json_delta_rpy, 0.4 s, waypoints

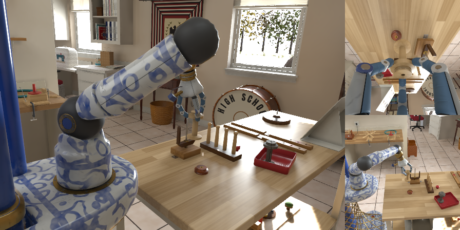R 510 -12 238, 33 -2 -94, 54 82 17, 46, tips 0 -30 146, 27 16 146, -28 16 146. Base. Camera -257 -593 518, 71 64 -29, 68 -73 4

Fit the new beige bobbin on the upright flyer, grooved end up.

{"arm": {"position": {"x": 95.7, "y": 113.0, "z": 62.4}, "rotation": {"roll": 0.2, "pitch": -0.7, "yaw": 14.0}, "grip": 0.22, "thumb": {"thumb_x": 0.0, "thumb_y": 12.6, "thumb_z": -4.8}, "index": {"index_x": -16.2, "index_y": -9.7, "index_z": -7.1}, "middle": {"middle_x": 16.9, "middle_y": -9.3, "middle_z": -7.0}}, "base": {"forward": -0.1, "left": 0.0, "turn_left": 0.0}}
